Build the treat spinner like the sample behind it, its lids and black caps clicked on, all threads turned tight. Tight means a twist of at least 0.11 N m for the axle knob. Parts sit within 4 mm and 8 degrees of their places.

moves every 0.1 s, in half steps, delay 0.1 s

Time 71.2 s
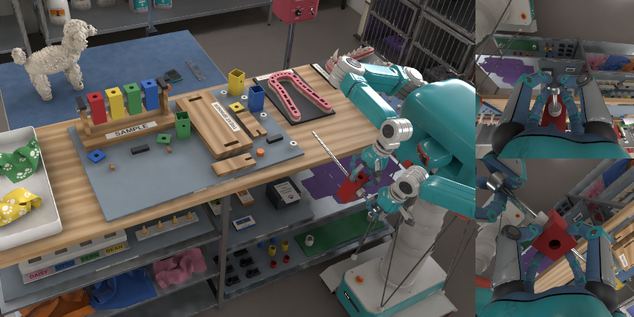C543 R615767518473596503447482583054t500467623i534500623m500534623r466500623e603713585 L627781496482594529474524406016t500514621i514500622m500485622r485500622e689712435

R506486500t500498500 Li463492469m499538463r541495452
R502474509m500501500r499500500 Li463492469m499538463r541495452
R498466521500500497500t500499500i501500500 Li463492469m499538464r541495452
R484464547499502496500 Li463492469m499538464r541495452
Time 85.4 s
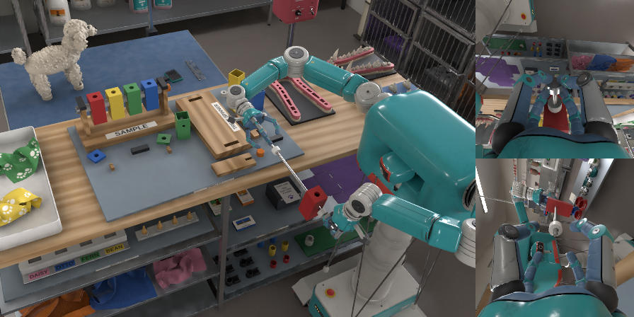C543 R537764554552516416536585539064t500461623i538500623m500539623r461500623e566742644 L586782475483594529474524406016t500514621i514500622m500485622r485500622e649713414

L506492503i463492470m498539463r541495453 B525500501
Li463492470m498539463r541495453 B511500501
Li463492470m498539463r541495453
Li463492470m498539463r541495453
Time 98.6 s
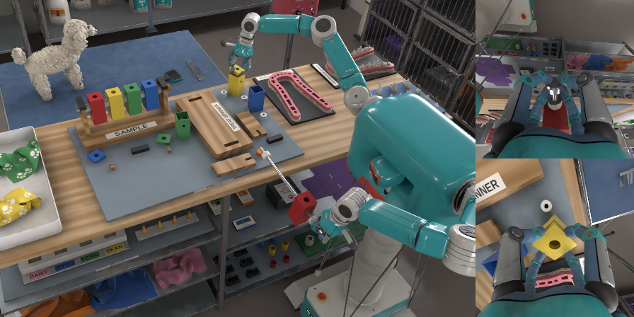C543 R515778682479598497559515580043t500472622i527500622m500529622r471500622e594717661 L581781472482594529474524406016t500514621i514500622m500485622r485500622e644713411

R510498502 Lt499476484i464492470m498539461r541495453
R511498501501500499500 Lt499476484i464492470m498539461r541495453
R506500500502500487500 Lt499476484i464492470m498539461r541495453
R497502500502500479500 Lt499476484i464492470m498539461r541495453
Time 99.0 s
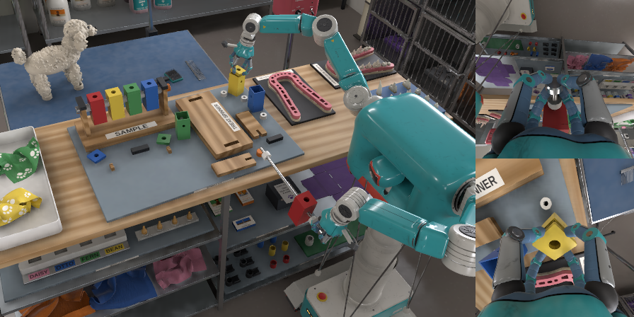C543 R517779683481598498559513580043t500472622i527500622m500529622r471500622e594717661 L581781472482594529474524406016t500514621i514500622m500485622r485500622e644713411

R493506501503500473500 Lt499476484i464492470m498539461r541495453
R494506500504500475500 Lt499476484i464492470m498539461r541495453
R497504500502500485500 Lt499476484i464492470m498539461r541495453
R499500501 Lt499476484i464492470m498539461r541495453
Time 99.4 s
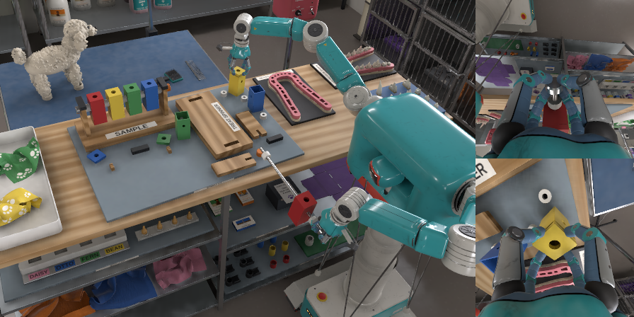C543 R515780683497600499560502580043t500472622i527500622m500529622r471500622e586723659 L581781472482594529474524406016t500514621i514500622m500485622r485500622e644713411

R499500501 Lt499476484i464492470m498539461r541495453
R496502498 Lt499476484i464492470m498539461r541495453
Lt499476484i464492470m498539461r541495453
R500502500500500500500 Lt499476484i464492470m498539461r541495453
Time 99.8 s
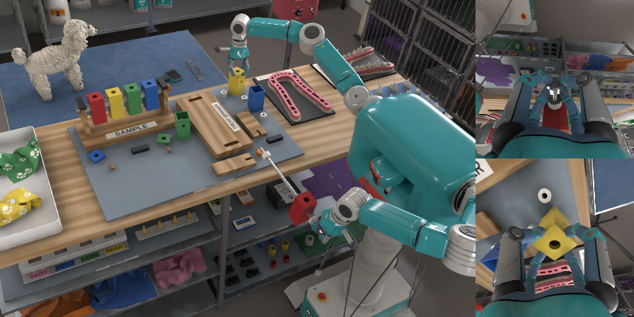C543 R515781682500600500560500580043t500472622i527500622m500529622r471500622e583724659 L581781472482594529474524406016t500514621i514500622m500485622r485500622e644713411

Lt499476484i464492470m498539461r541495453
R499502499 Lt499476484i464492470m498539461r541495453
Lt499476484i464492470m498539461r541495453
R500504500 Lt499476484i464492470m498539461r541495453
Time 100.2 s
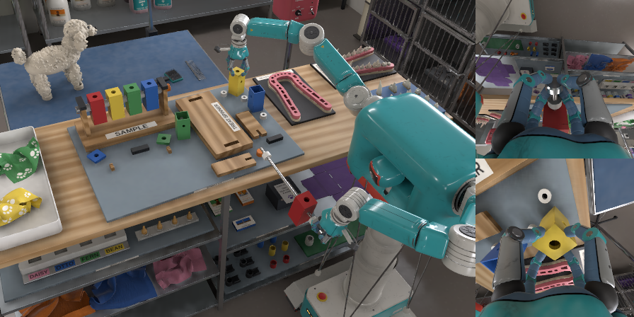C543 R515781682500600500560500580043t500473622i527500622m500529622r471500622e583724658 L581781472482594529474524406016t500514621i514500622m500485622r485500622e644713411

R500508500 Lt499476484i464492470m498539461r541495453
R499512499 Lt499476484i464492470m498539461r541495453
R499516499 Lt499476484i464492470m498539461r541495453
R497520500 Lt499476484i464492470m498539461r541495453
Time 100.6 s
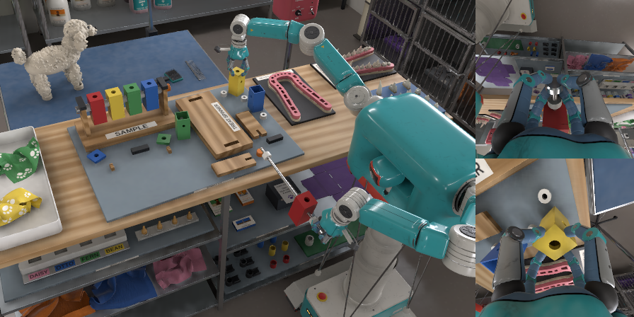C543 R515781682500600500560500580043t500473622i527500622m500529622r471500622e583724659 L581781472482594529474524406016t500514621i514500622m500485622r485500622e644713411

R499526501 Lt499476484i464492470m498539461r541495453
R499530501 Lt499476484i464492470m498539461r541495453
R497534500 Lt499476484i464492470m498539461r541495453
R497536500 Lt499476484i464492470m498539461r541495453
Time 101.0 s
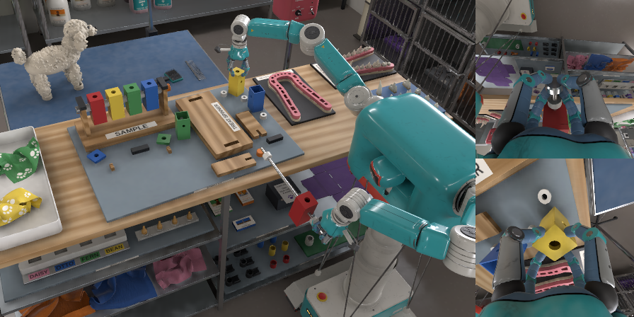C543 R515781682499600500561501580043t500473622i527500622m500529622r471500622e583725659 L581781471482594529474524406016t500514621i514500622m500485622r485500622e644713411

R497542500 Lt499476484i464492470m498539461r541495453
R497546500 Lt499476484i464492470m498539461r541495453
R497550500m500456469r544500470 Lt499476484i464492470m498539461r541495453
R496504504499500499500 Lt499476484i464492470m498539461r541495453
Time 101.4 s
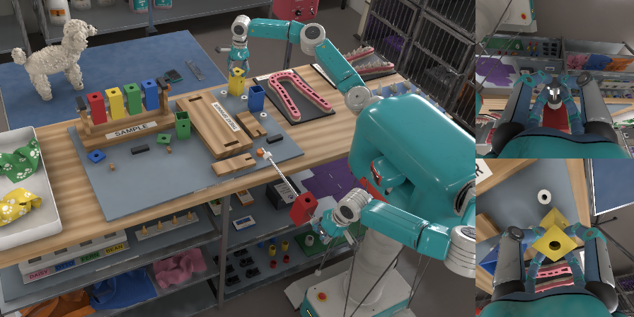C543 R515782682498600500561501579043t500473622i527500622m500528621r471500621e584724659 L582781471482594529474524406016t500514621i514500622m500485622r485500622e644713411

R497504503 Lt499476484i464492470m498539461r541495453
Lt499476484i464492470m498539461r541495453
R501508499501500499500 Lt499476484i464492470m498539461r541495453
Lt499476484i464492470m498539461r541495453
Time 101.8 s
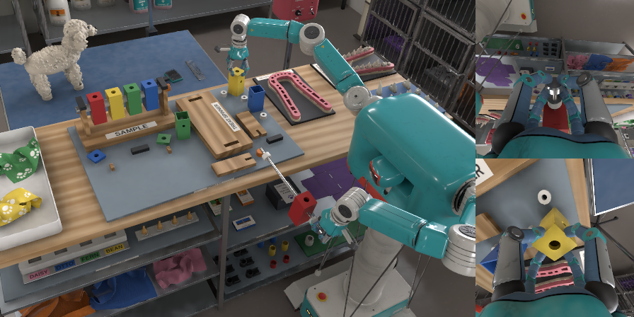C543 R515781683499600500561501579043t500472622i527500622m500529622r471500622e584725659 L581781471482594529474524406016t500514621i514500622m500485622r485500622e644713411

Lt499476484i464492470m498539461r541495453
Lt499476484i464492470m498539461r541495453
Lt499476484i464492470m498539461r541495453
Lt499476484i464492470m498539461r541495453
